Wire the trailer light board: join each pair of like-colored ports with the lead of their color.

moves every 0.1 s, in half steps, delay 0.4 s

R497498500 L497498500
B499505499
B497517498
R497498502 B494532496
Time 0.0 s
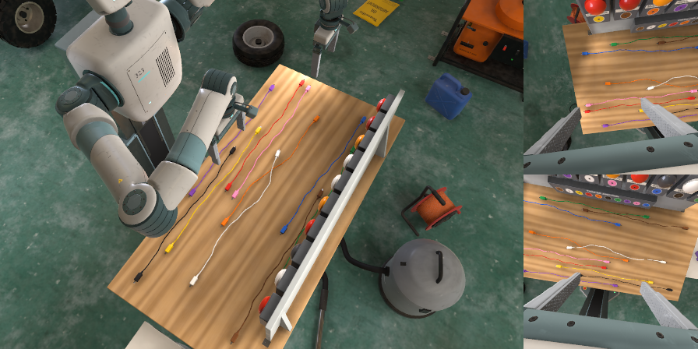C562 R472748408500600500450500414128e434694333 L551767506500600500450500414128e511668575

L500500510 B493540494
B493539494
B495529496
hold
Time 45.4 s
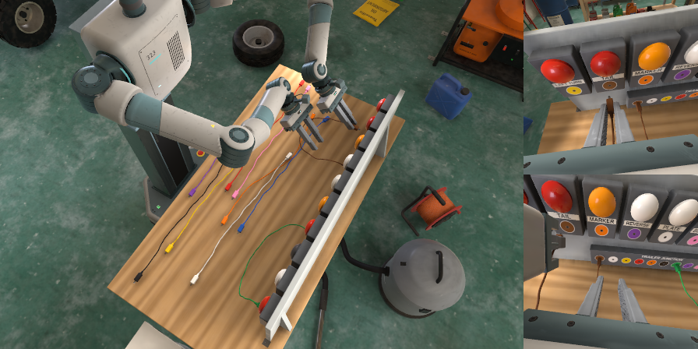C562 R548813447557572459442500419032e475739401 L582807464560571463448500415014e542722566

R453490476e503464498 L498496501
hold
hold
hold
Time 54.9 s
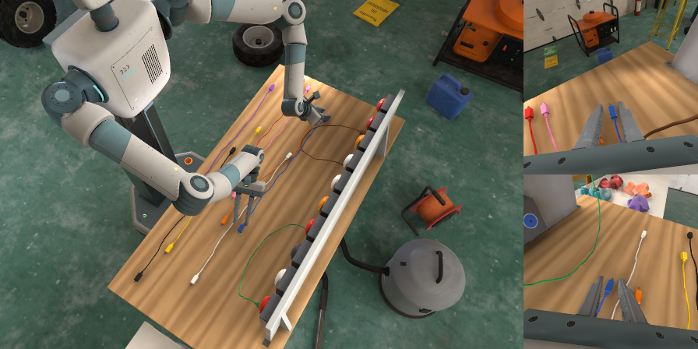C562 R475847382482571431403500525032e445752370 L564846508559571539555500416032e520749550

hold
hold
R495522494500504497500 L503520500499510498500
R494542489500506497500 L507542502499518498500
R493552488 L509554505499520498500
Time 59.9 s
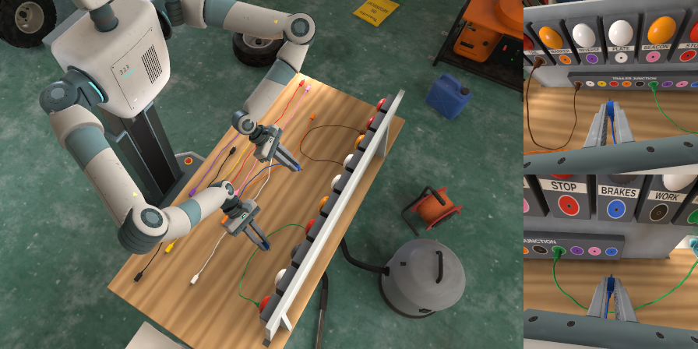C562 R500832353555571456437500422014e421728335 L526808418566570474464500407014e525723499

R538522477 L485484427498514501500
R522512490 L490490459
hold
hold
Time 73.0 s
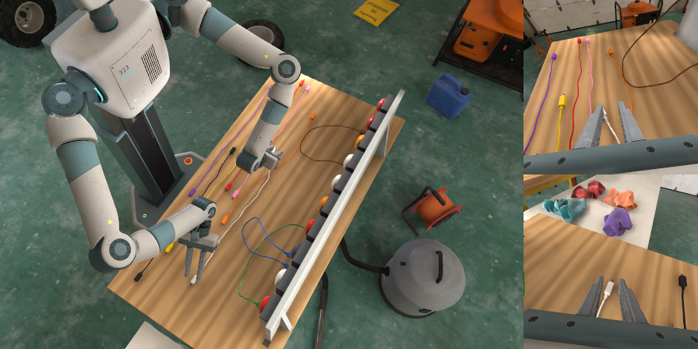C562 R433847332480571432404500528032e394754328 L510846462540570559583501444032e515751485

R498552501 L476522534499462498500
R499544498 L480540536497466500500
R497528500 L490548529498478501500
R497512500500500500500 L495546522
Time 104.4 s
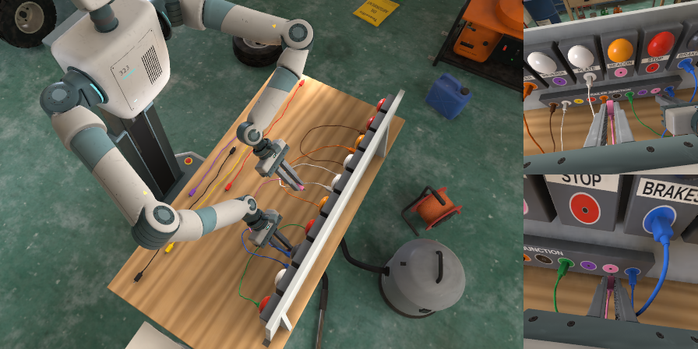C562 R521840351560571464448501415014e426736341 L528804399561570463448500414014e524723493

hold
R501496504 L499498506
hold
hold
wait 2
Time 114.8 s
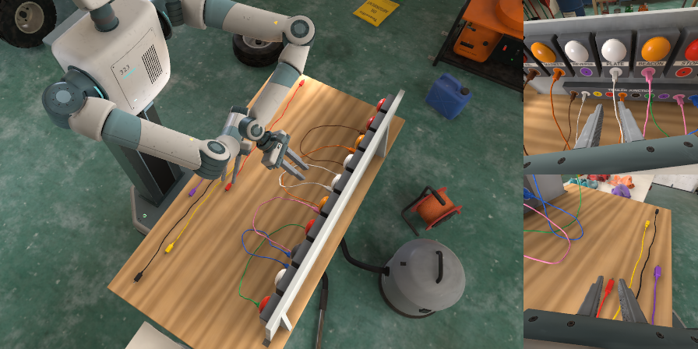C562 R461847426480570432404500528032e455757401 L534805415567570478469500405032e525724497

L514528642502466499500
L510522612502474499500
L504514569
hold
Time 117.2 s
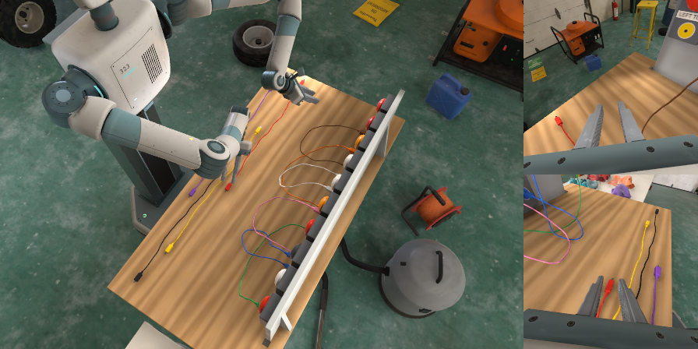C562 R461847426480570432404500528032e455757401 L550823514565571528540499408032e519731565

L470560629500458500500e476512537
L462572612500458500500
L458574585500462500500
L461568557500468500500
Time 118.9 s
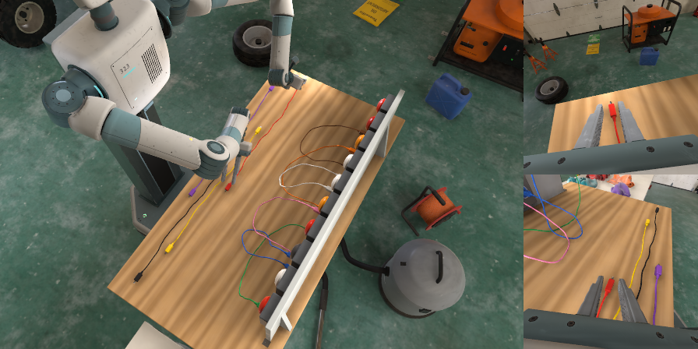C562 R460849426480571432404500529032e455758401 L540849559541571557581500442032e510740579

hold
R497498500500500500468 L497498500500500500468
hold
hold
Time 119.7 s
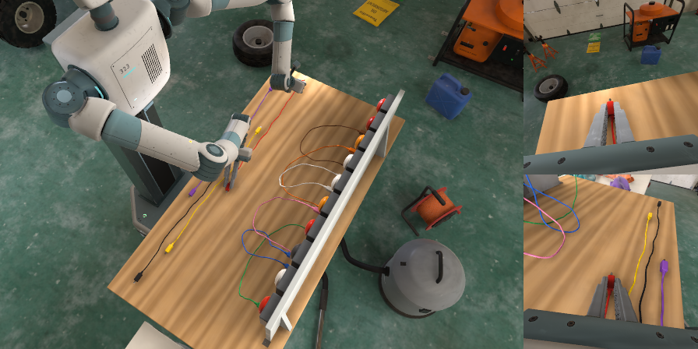C562 R460855425479571433404500530014e453762401 L541856560541571558582500443014e510744577

R512460496500494497500 L511438478500514500500
R522438492500488500500 L519404457500522500500
R527426489500484500500 L520390435500530500500
R535418480500480500500 L518392411502536499500e511454501
R542418472500476500500 L512404390502540499500e521462481
R546422461498472501500 L506424373500542497500
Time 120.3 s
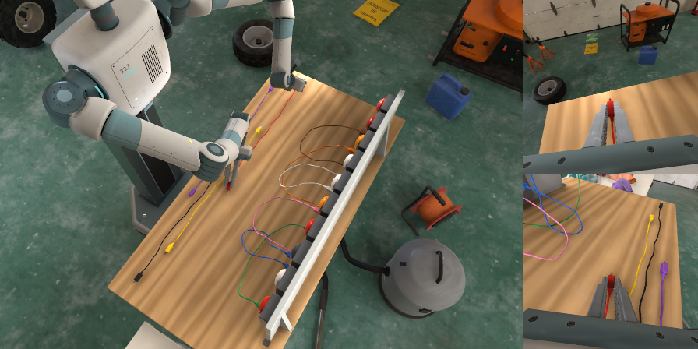C562 R462852424481571433404501527014e454760401 L542850558543571556579500439014e510742578

R549430456498468501500 L500440362500544500500
R548440451500466500500 L496452354500546500500
R548450448500466500500 L495456353500546500500
R546458445500466500500 L491460351499546498500
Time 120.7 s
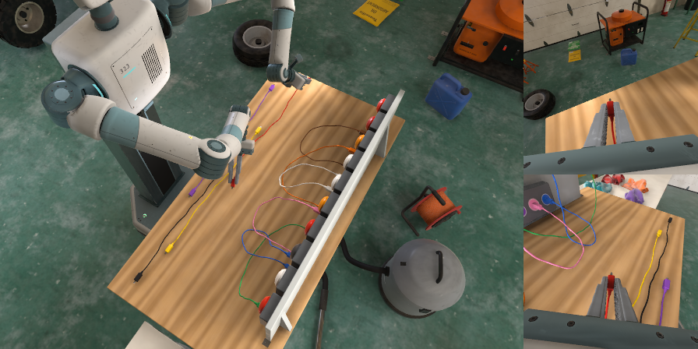C562 R468839421489572431401500516014e457750397 L545834544553571546565500424014e511734580

R546464443499466498500 L490460349499546498500e534492421
R545468441499466498500 L488460351499546498500e533486417
R546468443499466498500 L488460351500546500500
R546470443500466500500 L488460351500544500500
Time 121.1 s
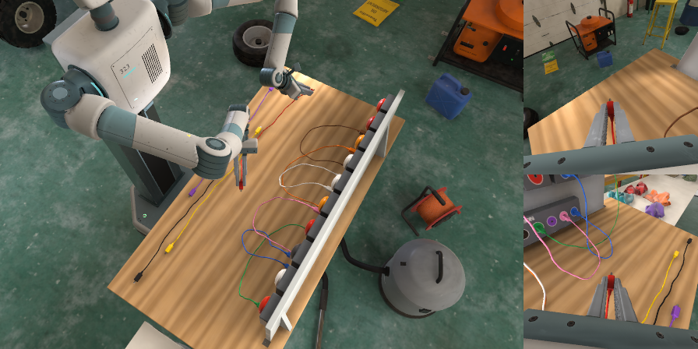C562 R476830414502571430400500497014e459738391 L546826520563571531544500410014e516733571

R545470444500466500500 L488460351500544500500
R545468444500466500500 L488460351500546500500
R545468444500466500500 L488460351500546500500
R545468444500466500500 L488460351499546498500
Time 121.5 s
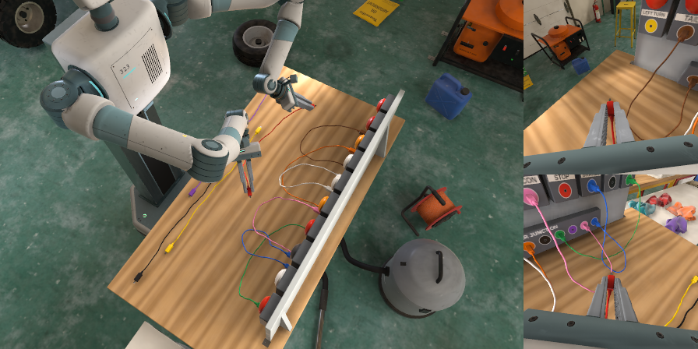C562 R484825404516571431403500478014e458729384 L545820496569571514520500402014e522731558

R545470444500466500500 L485460350499546498500e514468422
R545470444500466500500e467462442 L484460352499546498500
R543470445502466499500e455482428 L484460352500546500500
R544470447502466499500e451484426 L487462352498546501500
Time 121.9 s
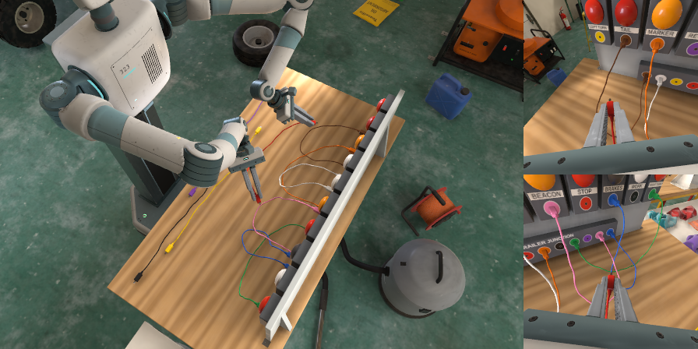C562 R492820395529571436409500459014e456720376 L544814472570571496494501400014e526728545

R543468445500466497500 L494464351498544501500
R543468445499466498500e452472436 L516484359498538501500
R544468447499466498500e444488430 L538504372500530500500
R547468444500466500500e441488432 L564536395
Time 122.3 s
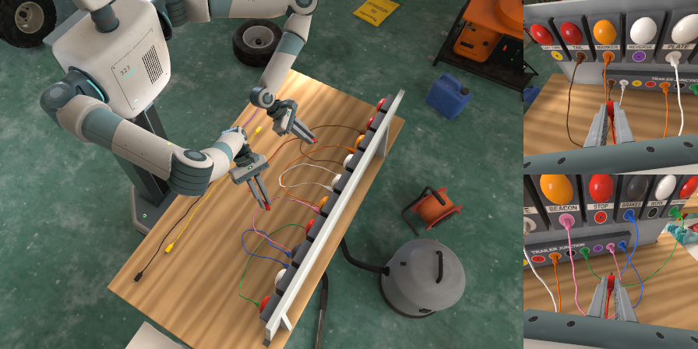C562 R500816386540571442418500443014e451713367 L542808447567571479469501405014e528723532

R552472443502466499500e437498430 L573566418
R557476439502468499500e440504438 L563598442
R559478440500472497500e450502450 L542616459
R559488445500480497500e469504471 L517628466
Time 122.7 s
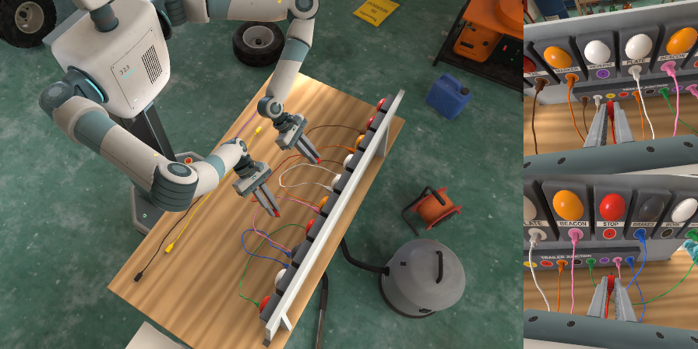C562 R508811378551571451431500428014e443709355 L546806425561571465450500413014e528719521

R555492453500486497500e490504490 L502624468
R548498464e499504498 L495604468497500500500
R538500474e505510503 L492580471
R523502484e507508505 L492550481
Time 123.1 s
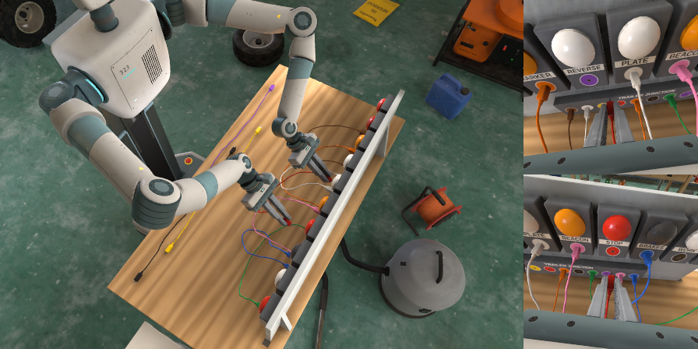C562 R518808368558571461444501417014e433708345 L556821414560571464448500414014e527726511

Re507510505 L494524489
R502498499
hold
hold
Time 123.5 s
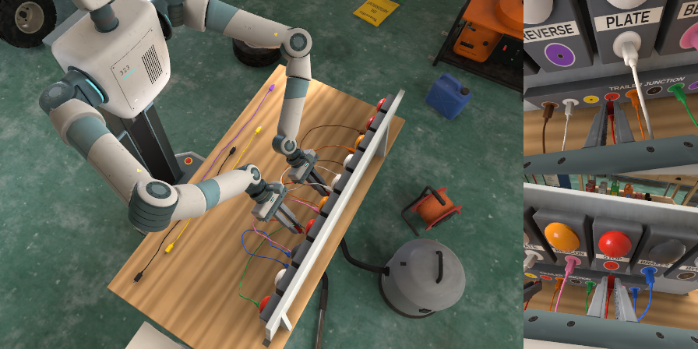C562 R526808362560571464448501415014e431708343 L556838408560571463448500414014e524740503

hold
hold
hold
R497498502 L500498503
R498498504
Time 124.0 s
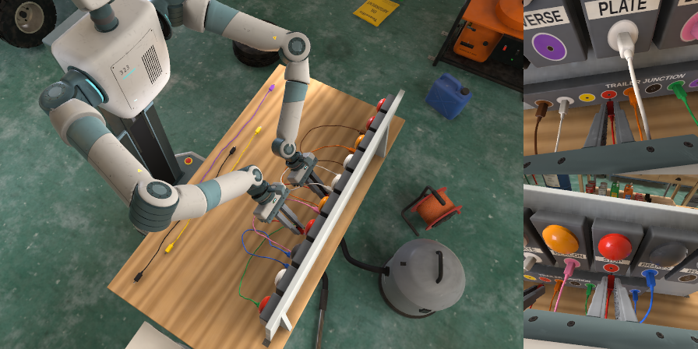C562 R527808361561571464448501415014e432709343 L555840408560571463448499414014e523743502

hold
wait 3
R503496498498500501500 L502496499
R511496494e505514503 L506496495502500499500
R515496490498498501500e503522500 L512496490
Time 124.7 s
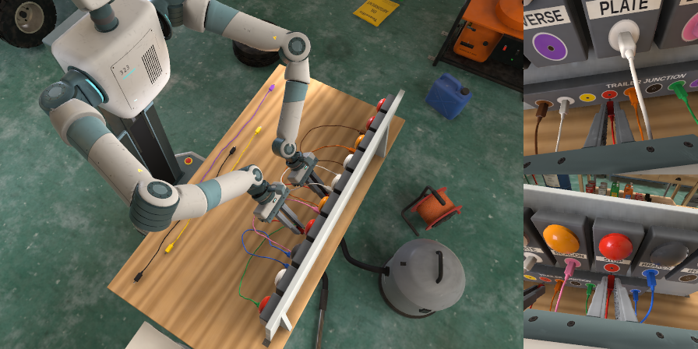C562 R527808362561571464448501415014e432709344 L556840408560571463448499414014e523743502

R518498488e498524497 L517496486
R525498483e505522503 L525498483
R531498478e508516507 L531498481
R532496479e514512512 L531496481
R528498480e509510508 L526496484
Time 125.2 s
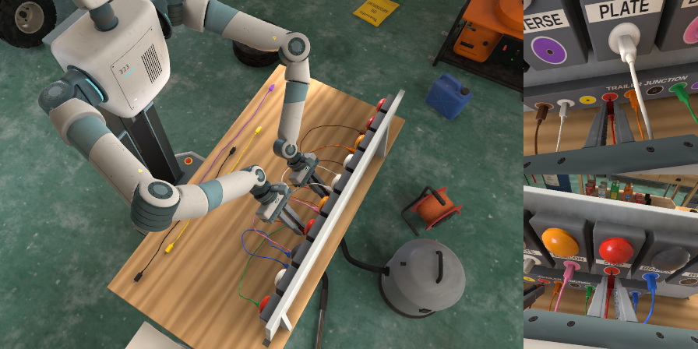C562 R529807361560571463448500415014e432710344 L557840407561571463448500414014e522742501

hold
hold
R509498493 L509496495
R499498498 L500496500
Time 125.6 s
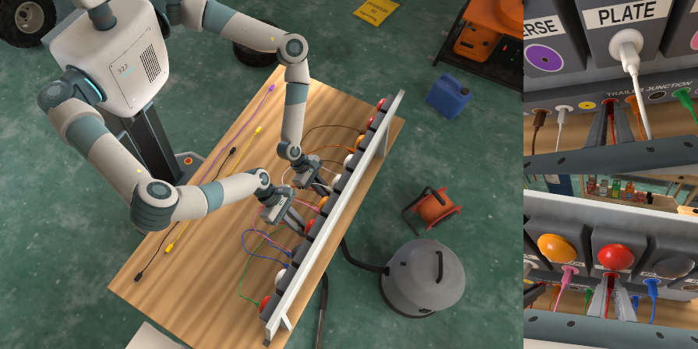C562 R531807359559572465448500414014e432712344 L560840405560572464448500414014e522742498

R497498500 L498496501
hold
hold
hold
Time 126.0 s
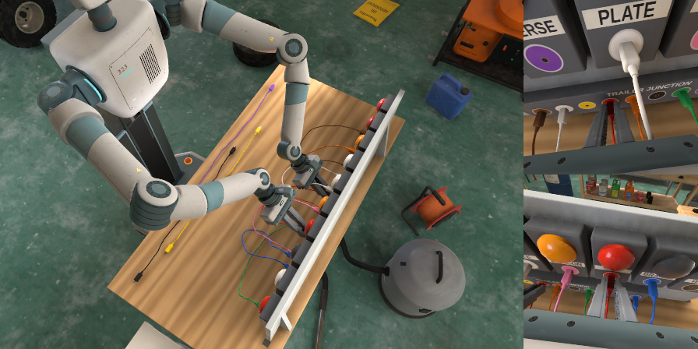C562 R531807359559572464448500414014e433712344 L560840405560572464448500414014e522742498

R500498497499500498514 L500496500499500498514
hold
L500496500
hold
R492494506 L494494505
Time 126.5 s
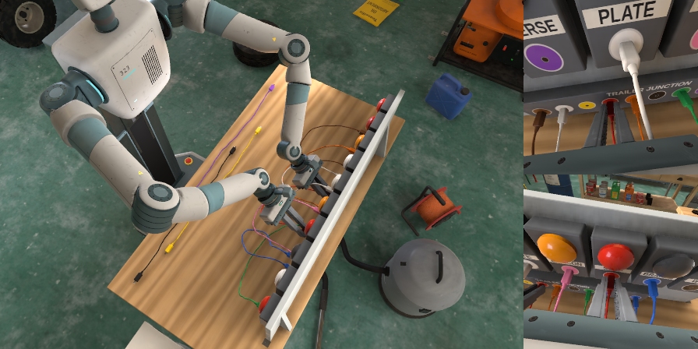C562 R531807359560571464448500414014e432712343 L560840405560571464448500414014e522742499

R473480517 L478476515
R448466528500502500500 L459454525
R415460537500508500500 L439428539
R388468539500516500500 L421414548
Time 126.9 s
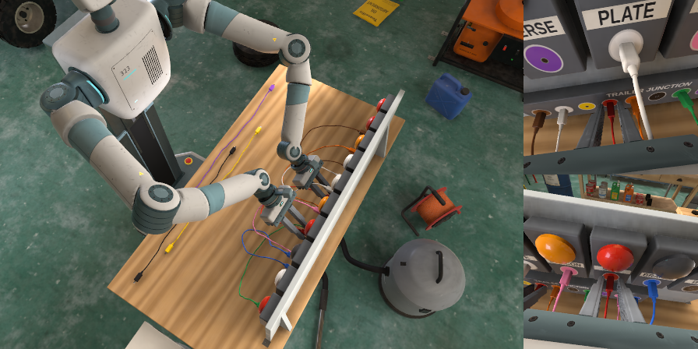C562 R532808359560571464448500414028e432712343 L560840405560571464448500415028e522742499

R368490527500526500500 L415406557500498500500
R358512511498536501504e484518487 L410412564500494500504e513450536
R355534498498542501500e490536490 L412430578500482500500e507466518
R354544491498546501500e494548492 L413456593500470500500e504492517
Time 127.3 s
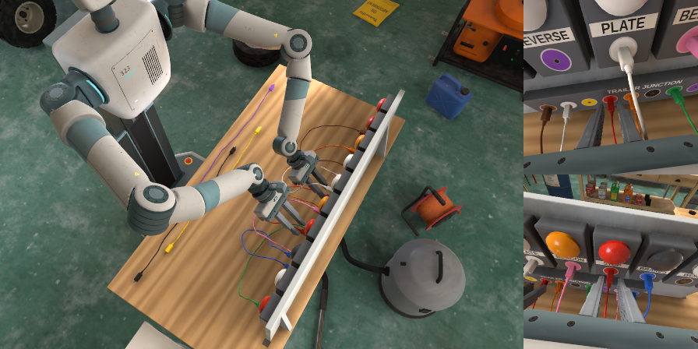C562 R525804362560571463447500415028e429709341 L555834408560571463448500414028e524739503

R353550489500548500500e492558493 L420486602502460499500
R352550488500548500500e488562492 L430506605502454499500
R352550488500550500500e485566491 L437518604502452499500
R352550488498550501500e484572493 L440524604500450500500
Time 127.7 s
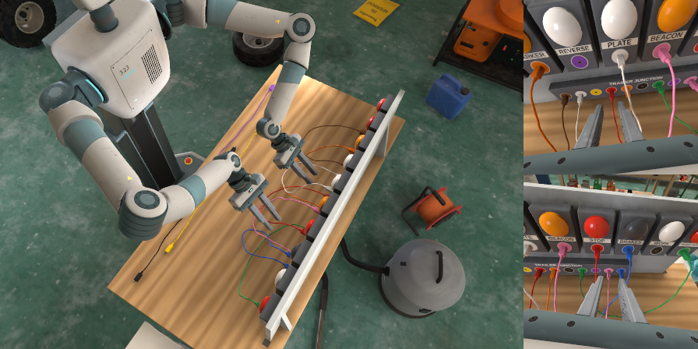C562 R503804365553571453434500425032e426710338 L541820418562571465451500413032e527730510

R353548489498550501500e478576492 L442528603500450500500e487544480
R353548492498548501500 L440530604500450500500e488526466
R353548492498548501500 L440528602502450499500e490508452
R353550492498548501500 L438526601503450500500e488506450
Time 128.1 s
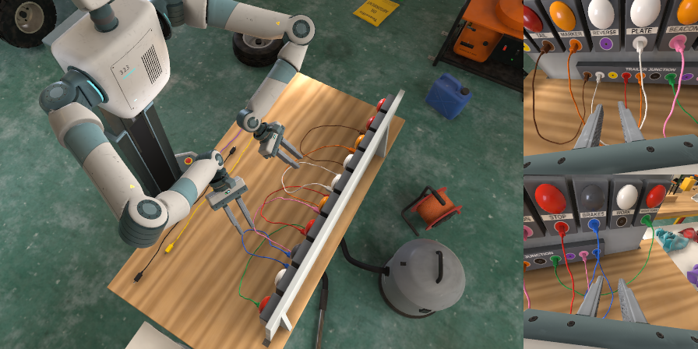C562 R480812363539571442417501445032e424720336 L529819434568571480472500404032e526735511

R353548492498548501500e465564492 L438526601503448500500e488504453
R353548495500548500500e469550494 L439526603502448499500e489506458
R354550497500548500500 L437528604500450500500e489506460
R358558501500548500500 L437530604500450500500e489510468
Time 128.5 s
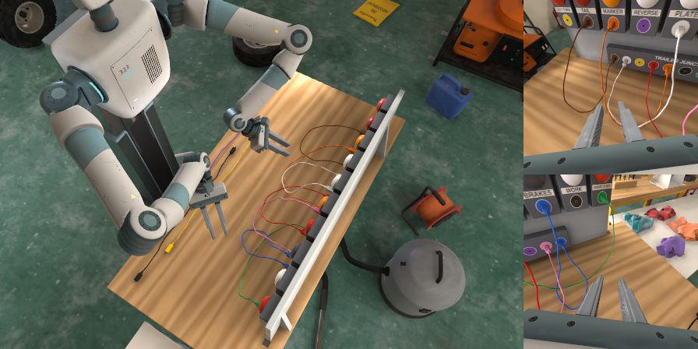C562 R456820361522571433405500470032e419732335 L519824451571571499499499400032e524741507

R367568507498546501500 L435532601501450502500e488514472
R380576514498542501500 L433540599503448500500e488528484
R404574518498536501500 L431552593501450502500e483552501
R428566519500528500500 L432564588500452500500
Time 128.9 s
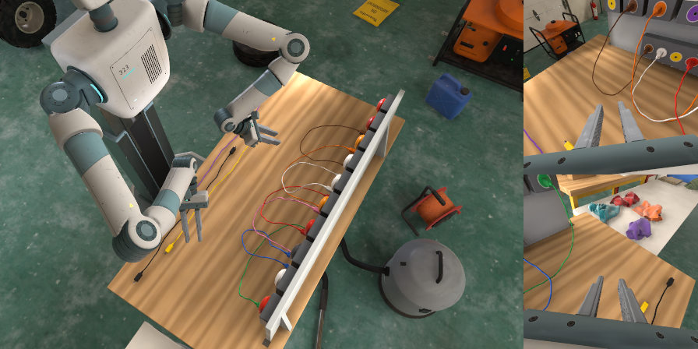C562 R433828359503571430400501496032e413742333 L509828467568571519527500404032e522742500

R458544515 L439570572500460500500
R480524511 L451564554500470500500
R494508505501502502500 L468544533
L483524517500492500500
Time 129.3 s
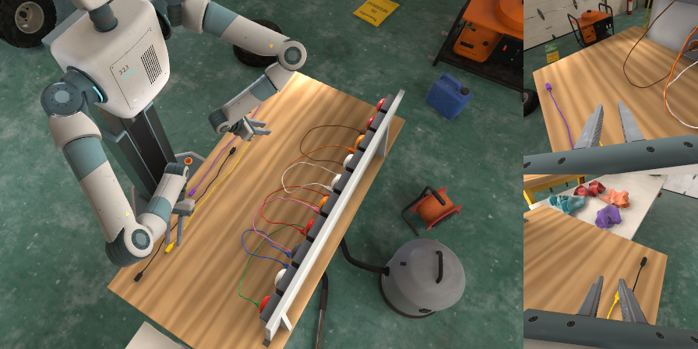C562 R413840360486570430402500520032e405755333 L498835482560571537553500415032e520746497

R498498501
hold
hold
R499520498499504498500 L502522503
